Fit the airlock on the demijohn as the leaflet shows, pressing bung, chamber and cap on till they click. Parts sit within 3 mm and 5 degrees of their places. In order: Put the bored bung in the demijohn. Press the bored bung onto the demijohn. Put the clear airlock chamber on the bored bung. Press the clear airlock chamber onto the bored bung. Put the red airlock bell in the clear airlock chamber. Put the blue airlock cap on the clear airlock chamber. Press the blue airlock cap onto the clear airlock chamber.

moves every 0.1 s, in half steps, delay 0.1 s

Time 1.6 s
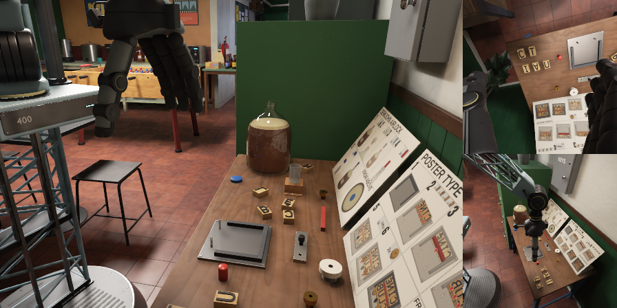C521 R467528377500600500547500588152t500408676i530590678m500590678r470590678e384398429

hold
Ri500503499r500503499
Ri500513494r500513494
Ri500520490r500520490
Ri500528482r500528482
Ri500522485r500522485
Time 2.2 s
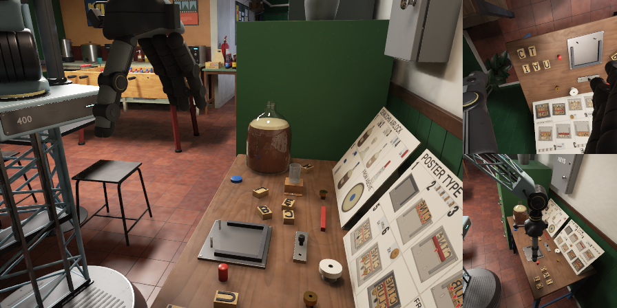C521 R467528377500600500547500588152t500408676i530605671m500590678r470605671e384398429

Ri500515489r500515489
Ri500507494r500507494
hold
hold
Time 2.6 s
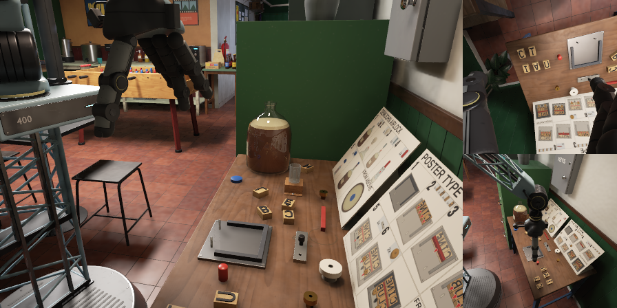C521 R467528377500600500547500588152t500407676i530623659m500590678r470623659e384398429

R513504502t500504500m500497500
R534510507500498500500t500507500m500493500
R552518510t500510500m500490500
R561526511500496500500t500511500m500490500
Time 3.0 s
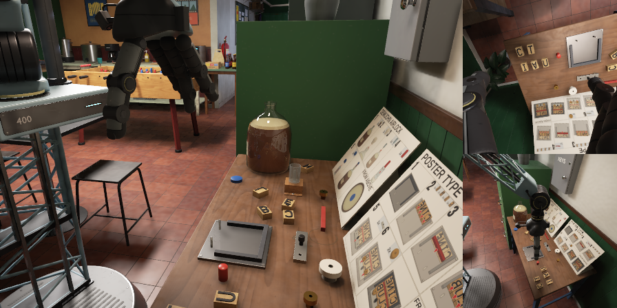C521 R471530378500600500547500588149t500413676i530621661m500585679r470621661e386399428

R563532511500496500500t500510499m500490499
R561536511500494500500t500508499m500490499
R561536511t500506499m500489499
R559536512499496498500t500506500m500489500
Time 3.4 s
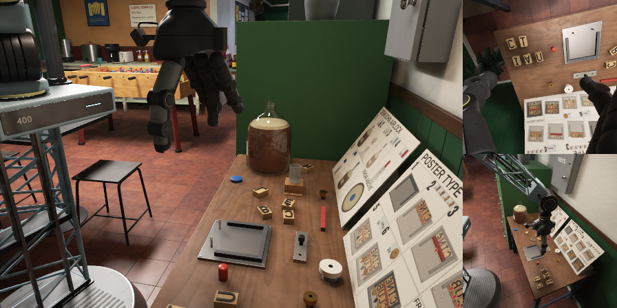C521 R484536380499600500544500590124t500424676i530621661m500571678r470621661e395404422

R559538512499494498500t500507500m500489500
R559538512499494498500t500508500m500489500
R558538510499494498500t500508500m500489500
R556540511500494500500t500509500m500489500
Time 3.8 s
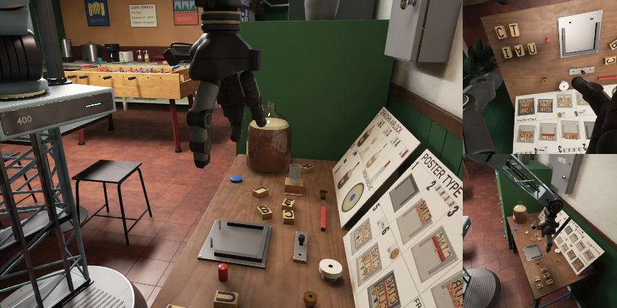C521 R497544382500600500541500591104t500431676i530621661m500558678r470621661e405411418

R556540511500494500500t500509500m500488498
R556540511499494498500t500509500m500488493
R556540511499494498500t500509500m500488488
R554542511499494498500t500509500m500495493
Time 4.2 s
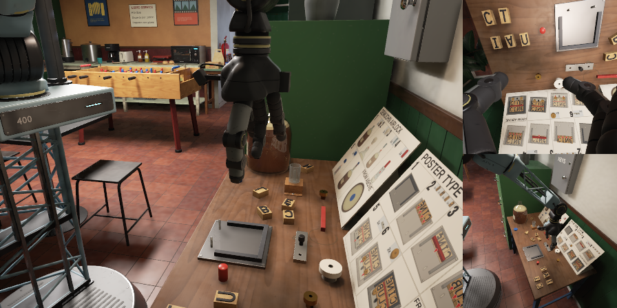C521 R509553385500600500536500593079t500441676i530621661m500543673r470621661e416419414

R556544511499494498500t500509500m500496493
R554544509499494498500t500509497m500498495
R554544509500494500500t500510491
R552546510500494500500t500511486
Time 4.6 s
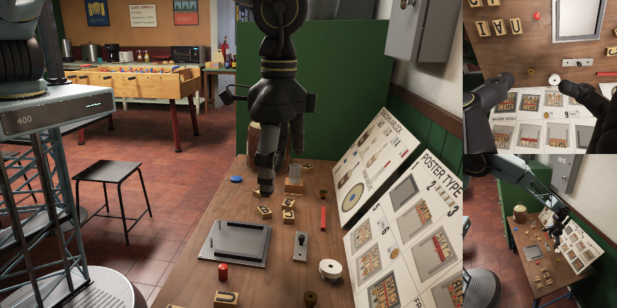C521 R520562387500600500532500595062t500451675i530621661m500537664r470621661e426428412

R553546512499494498500t500510493m500496499
R552546510499494498500t500511500i500501499m500485494r500501499
R549548509499494498500t500499499i500504496m500500499r500504496
R549552509499494498500t500501495m500502500
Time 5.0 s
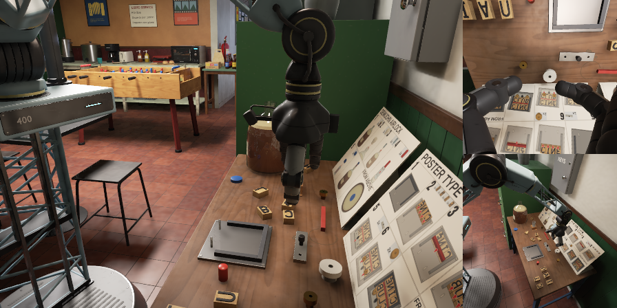C521 R531572389499600500528500596041t500464667i530620661m500528660r470620661e436438410

R547550509499494498500t500498494m500508503
R547550509499494498500i500503497r500503497
R545554508499494498500t500498499
R543556509
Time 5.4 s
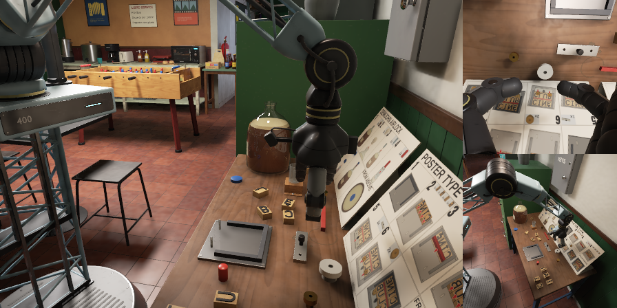C521 R541582390500600500524500597049t500463660i530619662m500535662r470619662e445450410

R540558507500496500500i500503497m500501500r500503497
R538560506500496500500i500503497r500503497
R534562506499494498500i500503497r500503497
R527564506i500504497r500504497
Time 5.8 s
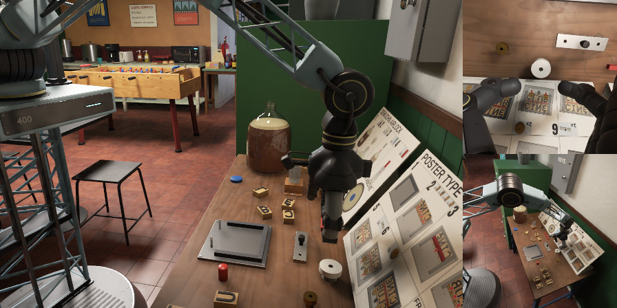C521 R550595392499600500521500598051t500462661i530617664m500536663r470617664e453463410

R518558502499496498500
R511552501
R504536501i500505496r500505496
R501518502i500505496r500505496
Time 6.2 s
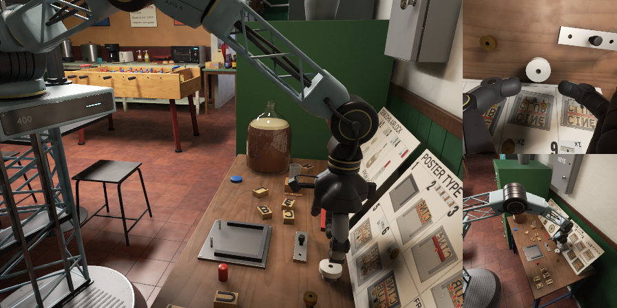C521 R553607393500600500519500598051t500462660i530620661m500536663r470620661e458474410

Ri500504496r500504496
hold
Ri500503497r500503497
R500500500i500503497r500503497
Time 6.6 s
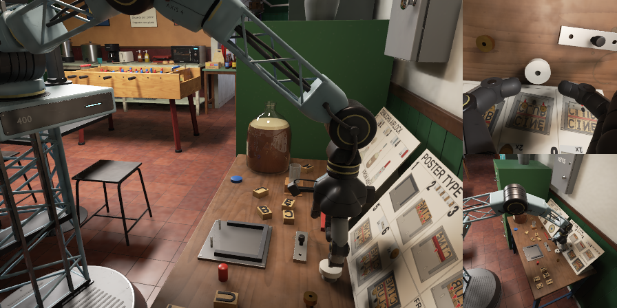C521 R553608393500600500519500598051t500462660i530621660m500536663r470621660e458475410

hold
R499510498
R501524497
R503540497i500503497r500503497
R503546497
R499546498
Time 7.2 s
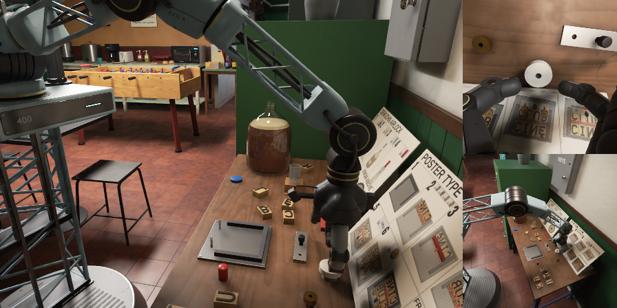C521 R554613392500600500519500598051t500462660i530620661m500536663r470620661e459479410

R499536498i500503497r500503497
R500526500
R500516500i500503497r500503497
Ri500506495r500506495
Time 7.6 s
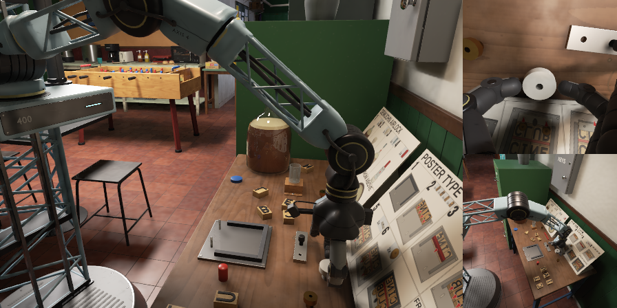C521 R554621392500600500519500598051t500462660i530618662m500536663r470618662e461485410

hold
Ri500507493r500507493
Ri500503497r500503497
Rt500500499
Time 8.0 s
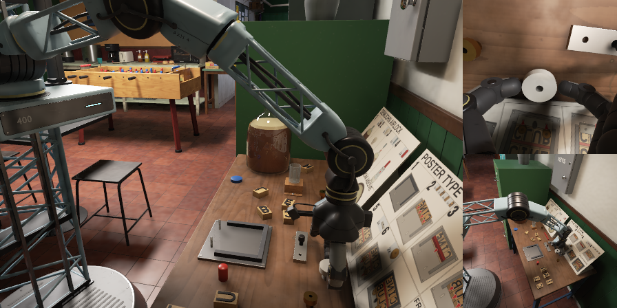C521 R554621392500600500519500598051t500462660i530623658m500536663r470623658e461485410

Rt500504497m500496497
Rt500507498m500493498
Rt500510498m500490498
Rt500501500m500499500
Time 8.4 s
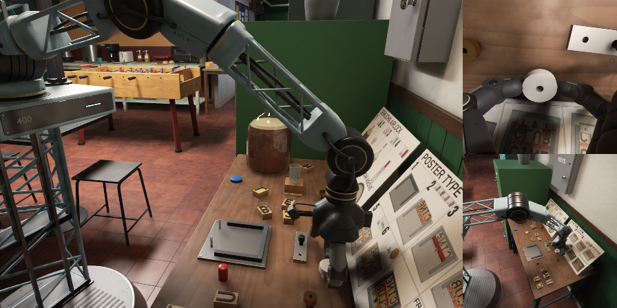C521 R554622392500600500519500598044t500465659i530621660m500533661r470621660e461485410

Rt500501499i500499500m500495498r500499500
Rt500503499i500495504m500491496r500495504
R500484500i500493506r500493506
R501458502500502500500t500508497i500494504m500488495r500494504
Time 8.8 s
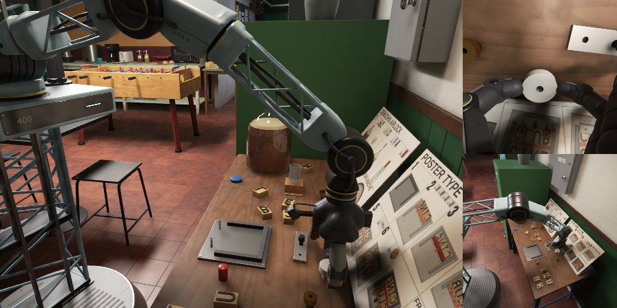C521 R554621392500600500519500598043t500465659i530614666m500531660r470614666e461485410

R499428511500506500500i500496503m500489496r500496503
R496408527500512500500t500508497i500496503r500496503
R496402544500518500500i500494504r500494504
R494406559500520500500i500497502r500497502
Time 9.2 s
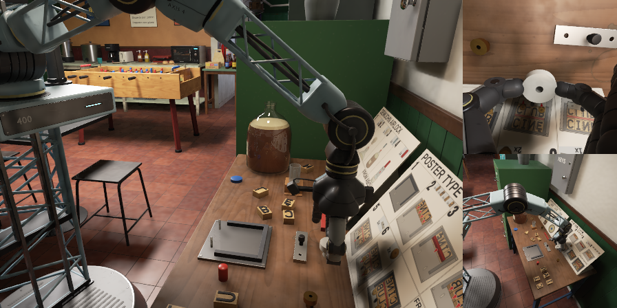C521 R553606396501600500525500597040t500467658i530610669m500530659r470610669e459475412

R493414572501522502500
R492422583499524503500i500499500r500499500
R491428587501524502500
R491434592501524502500
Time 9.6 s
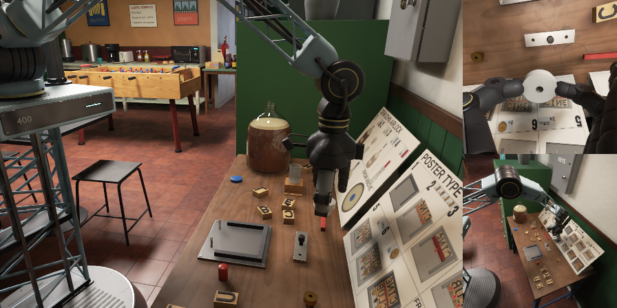C521 R552587414501600500542500591040t500467658i530606671m500530659r470606671e455454424

R489438592501526502500i500495502m500490497r500495502
R491444598501528502500i500494503r500494503
R490448601500528500500i500494503r500494503
R490450601500528500500i500494503r500494503
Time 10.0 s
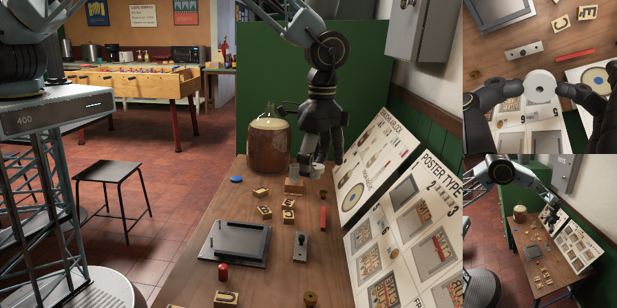C521 R550576431500600500558500582040t500467658i530601673m500530660r470601673e453445433

R489452601501530502500
R490454602501530502500
R488458603501530502500i500497501r500497501
R488460608500530500500
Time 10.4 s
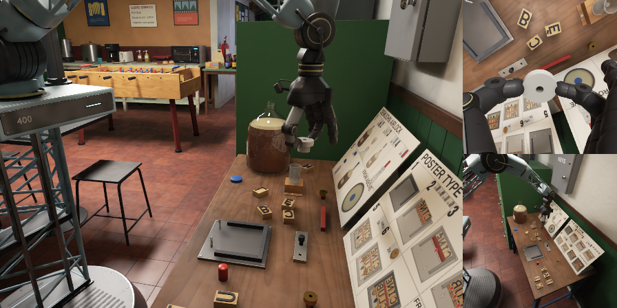C521 R548567452500600499574500567040t500467658i530596676m500530660r470596676e450436447

R489462605500530500500
R490466607501530502500
R490466607501528502500
R488468608500528500500
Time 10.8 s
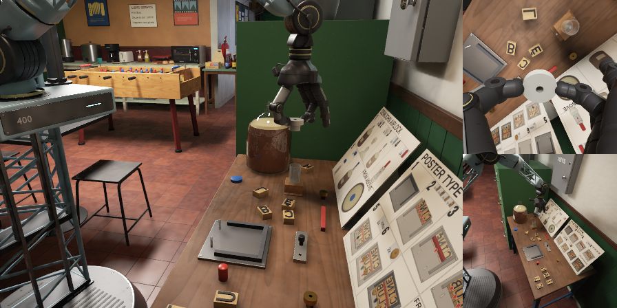C521 R545558478500600500588500547040t500467658i530594676m500530660r470594676e447430464

R488470608500528500500
R488472609500528500500
R490476609500528500500
R488478609500526500500
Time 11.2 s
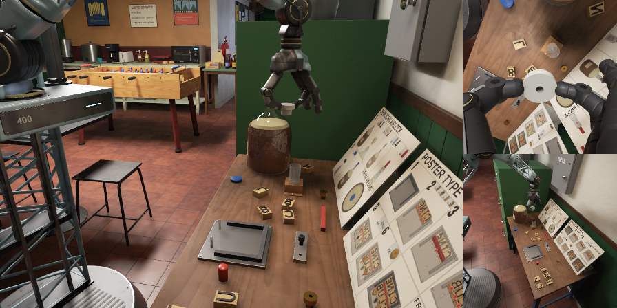C521 R543553498500600499595500530040t500467658i530594676m500530660r470594676e445427474

R488480609502524499500
R488482609502524499500
R489484611500524500500
R487488612500522500500
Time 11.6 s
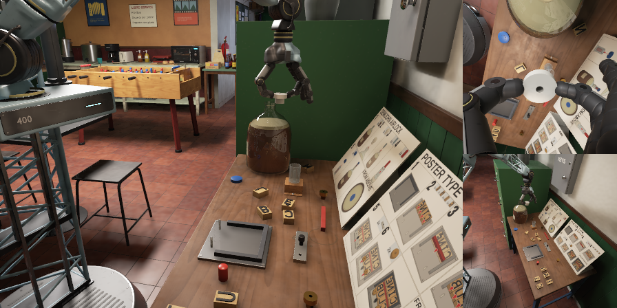C521 R541549521500600500599500512040t500467658i530594676m500530660r470594676e443427486

R488492609500520500500
R488496603500518500500
R491498587500514500500
R493500566502510499500
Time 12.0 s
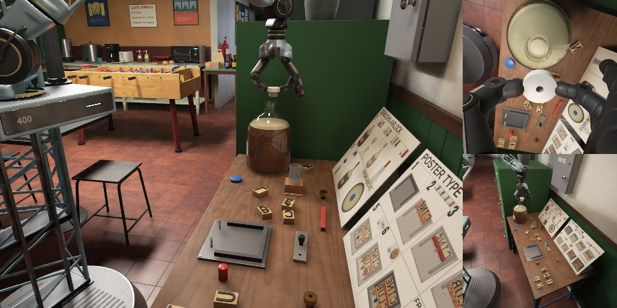C521 R538547543500600499600500497040t500467658i530594676m500530660r470594676e442430499

R495502535
R498502513
R499502503
R500502500500500500500
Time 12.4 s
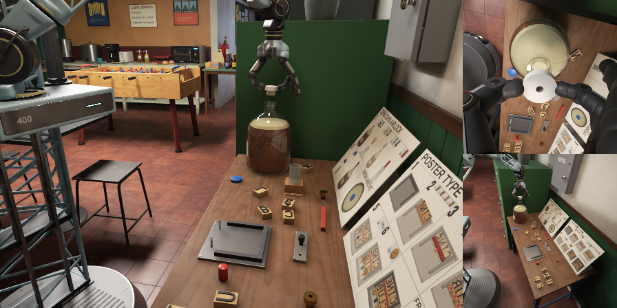C521 R538548550500600500600500494040t500467658i530594676m500530660r470594676e442432504

hold
hold
R499500498
R497508499
R498518501
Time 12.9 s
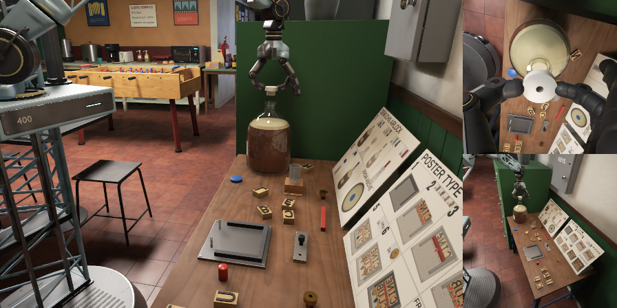C521 R538548550500600500600500494040t500467658i530594676m500530660r470594676e443432504

R500524500
R500526500500502500500
R499516498
R500506500
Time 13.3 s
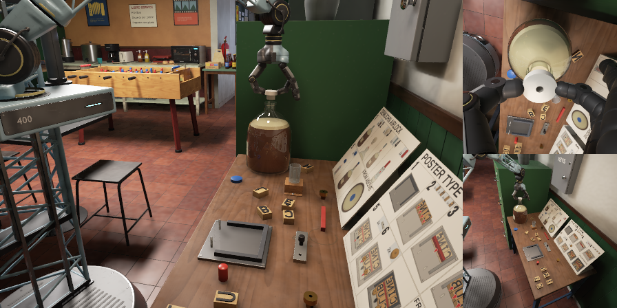C521 R538553550500600500600500494040t500467658i530594676m500530660r470594676e444434505

hold
hold
hold
R499502498
R499506498
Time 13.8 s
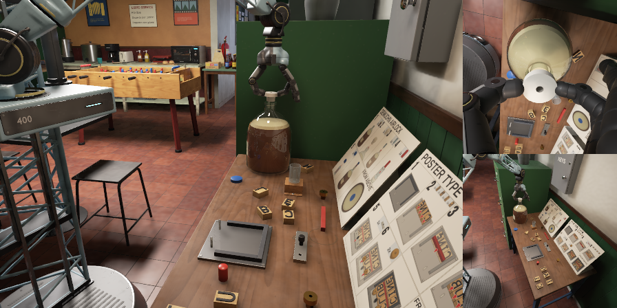C521 R538554550500600500600500493040t500467658i530594676m500530660r470594676e444434505

R500508500
R500510500
R500510500
R499510498
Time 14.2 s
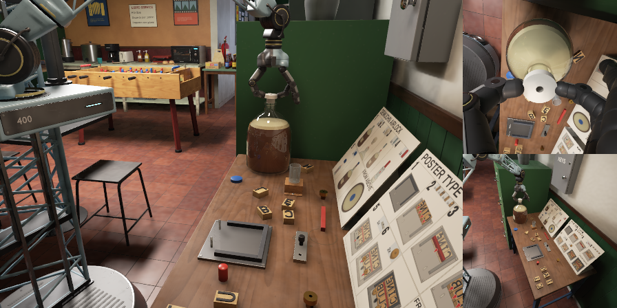C521 R538556550500600500600500493040t500467658i530594676m500530660r470594676e445435505

R499510498
R498512501
R498512501
R500510500
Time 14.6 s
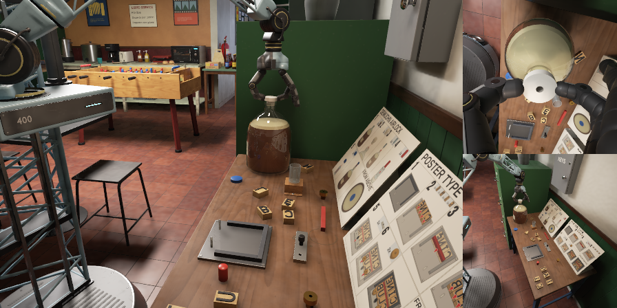C521 R538558550500600500600500493040t500467658i530594676m500530660r470594676e445436505

R499510498
R499510498
R500498500
hold
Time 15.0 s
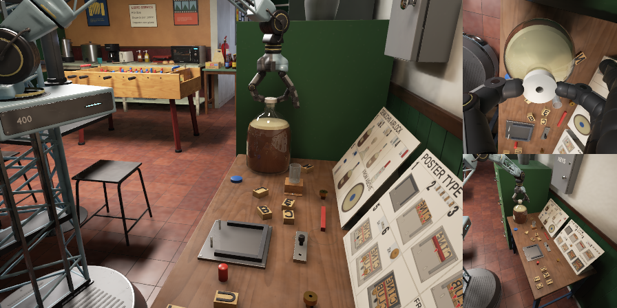C521 R538559550500600500600500493040t500467658i530594676m500530659r470594676e446437506

hold
R499500498
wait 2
Rt500506498m500492498
Rt500502499m500497499
R500498500t500499500m500499500
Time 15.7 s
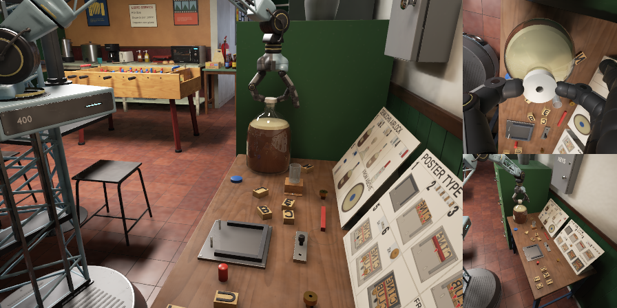C521 R538559550500600500600500493040t500467658i530594676m500530660r470594676e446436505

Rm500501500
Rt500499500
R499498498t500499500m500501500
R499486498t500497500m500502500
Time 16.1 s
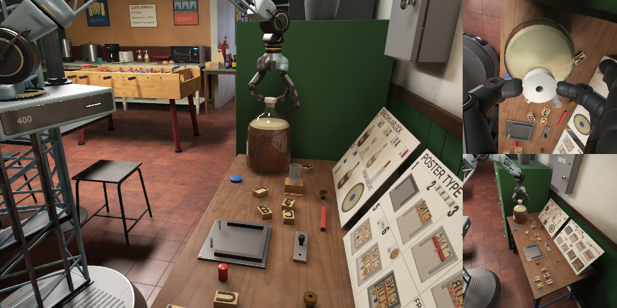C521 R538559550500600500600500493044t500465658i530594676m500532660r470594676e446436505

R499476498m500503500
R500472500m500502500
R500476500t500499500i500514493r500514493
R503486501i500517491r500517491
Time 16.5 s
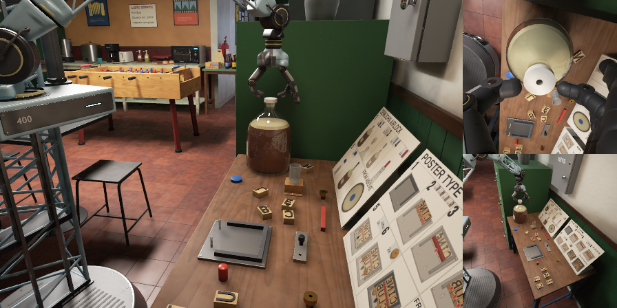C521 R538554550500600500600500493048t500463658i530594676m500534660r470594676e444435505

R500494500500498500500i500517490r500517490
Ri500516489r500516489
Rt500501500i500514490r500514490
Rt500502500i500512491m500499500r500512491
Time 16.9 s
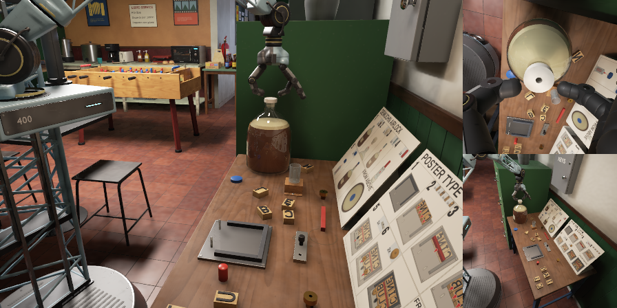C521 R538553550500600500600500494048t500463658i530616664m500534660r470616664e444434505

R500502500t500505500m500495500
Rt500508500m500492500
R500502500t500511500m500489500
R500502500t500506500m500495500
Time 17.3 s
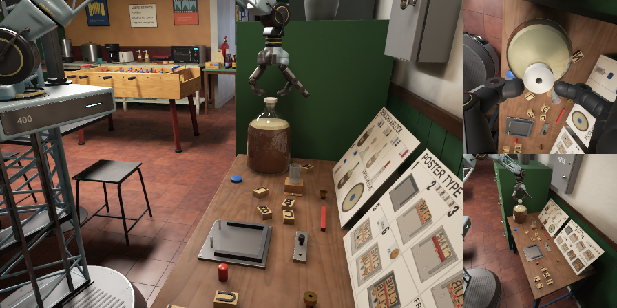C521 R538554550500600500600500494038t500468658i530624657m500529660r470624657e444434505

R499504498t500504500m500495500
R499504498t500502500m500496500
Rt500502500
R500502500t500503500
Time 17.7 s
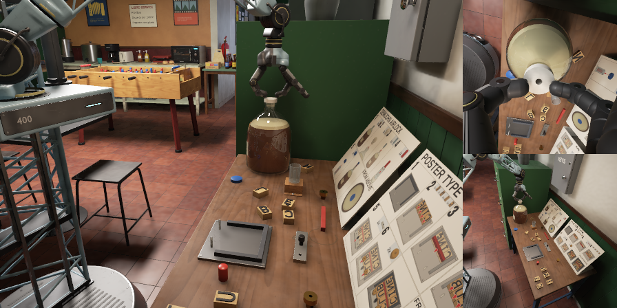C521 R538554550500600500600500494026t500473658i530624657m500522660r470624657e444435505

Rt500501499m500497499
Rt500505497i500497502m500491496r500497502
Rt500502499i500500499m500501500r500500499
Ri500502498m500502501
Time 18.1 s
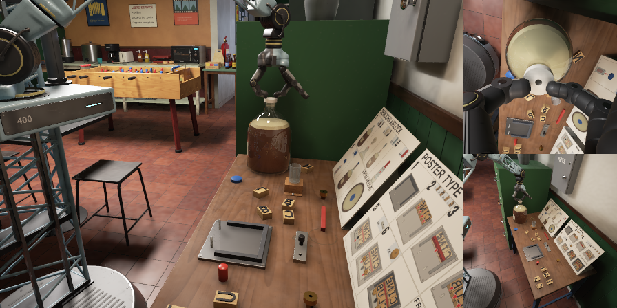C521 R538555550500600500600500494017t500476657i530622660m500517658r470622660e445435505

R500500500t500500501i500503497r500503497
R500508500i500503497m500502501r500503497
R498518501i500505496r500503497
R497522499i500503497r500503497
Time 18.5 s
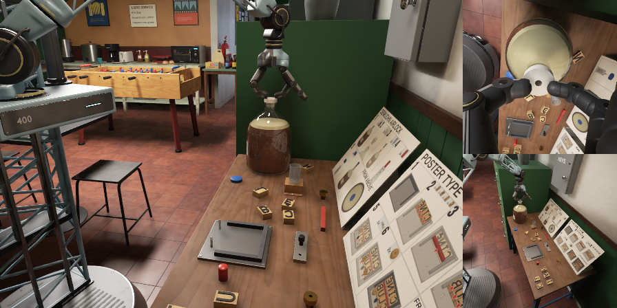C521 R538556550500600500600500494020t500477658i530619662m500520660r470618663e445435505

R499530498r500503497
R500536500i500505496
R500540500i500504496r500507494
R500542500i500504496r500507494
